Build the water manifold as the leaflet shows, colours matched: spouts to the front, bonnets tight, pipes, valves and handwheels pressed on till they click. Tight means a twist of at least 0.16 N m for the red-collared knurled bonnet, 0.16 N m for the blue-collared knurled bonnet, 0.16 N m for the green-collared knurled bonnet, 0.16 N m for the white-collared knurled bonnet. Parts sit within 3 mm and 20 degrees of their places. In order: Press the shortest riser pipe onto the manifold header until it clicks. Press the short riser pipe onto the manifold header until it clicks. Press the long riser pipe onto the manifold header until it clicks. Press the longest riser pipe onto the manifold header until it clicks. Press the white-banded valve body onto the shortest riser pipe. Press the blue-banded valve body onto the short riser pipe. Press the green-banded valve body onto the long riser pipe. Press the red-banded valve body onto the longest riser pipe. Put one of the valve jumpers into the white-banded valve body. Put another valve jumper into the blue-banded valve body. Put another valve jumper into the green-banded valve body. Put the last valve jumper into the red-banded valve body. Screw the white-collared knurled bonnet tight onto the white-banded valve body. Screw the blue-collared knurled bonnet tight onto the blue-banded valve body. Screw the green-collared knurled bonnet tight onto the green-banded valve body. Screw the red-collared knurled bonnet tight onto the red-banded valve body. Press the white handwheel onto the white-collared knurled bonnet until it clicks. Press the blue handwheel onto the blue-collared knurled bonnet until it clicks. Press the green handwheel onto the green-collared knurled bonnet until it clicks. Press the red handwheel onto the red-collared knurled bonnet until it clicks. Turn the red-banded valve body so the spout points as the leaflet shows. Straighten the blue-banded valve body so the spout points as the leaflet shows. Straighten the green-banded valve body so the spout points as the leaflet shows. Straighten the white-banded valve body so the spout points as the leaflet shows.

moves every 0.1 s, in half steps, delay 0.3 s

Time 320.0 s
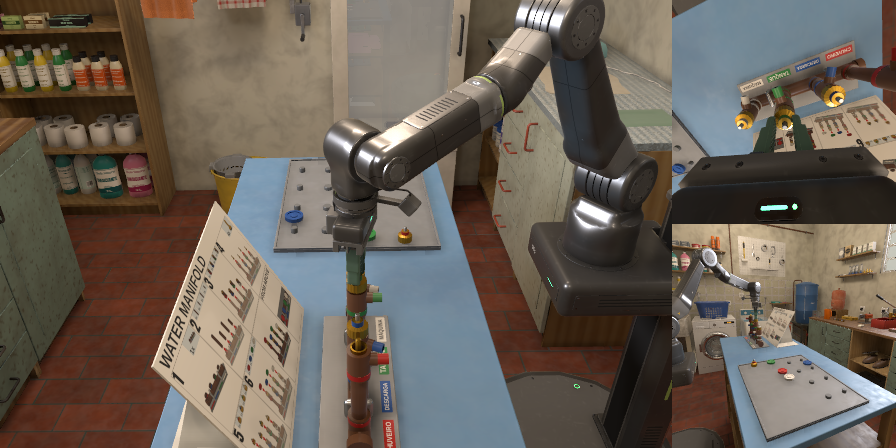C531 R505646447500600500474500403022e584552480

R502514501500586500500
R501514503500604500500
R499514502500608500500
R499514502500610500500
R499514502500610500500
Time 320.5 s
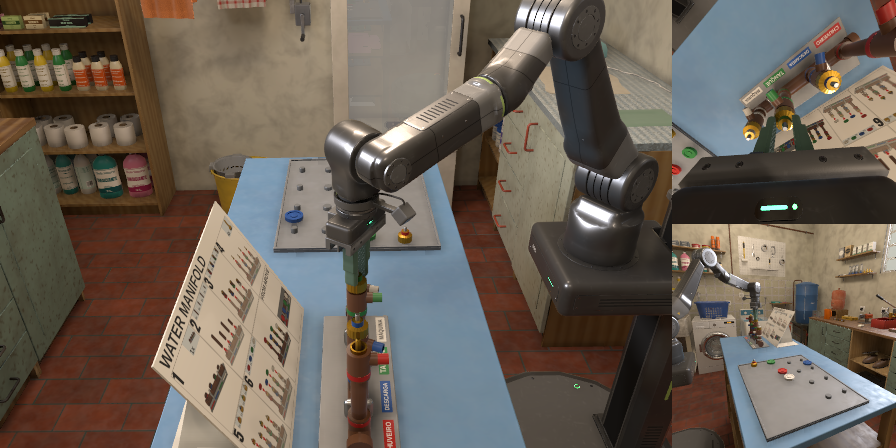C531 R505647447500600500438500422022e584552479

R499514502500610500500
R499514502500610500500
R499514502500610500500
R501514503500610500500
R501514503500610500500
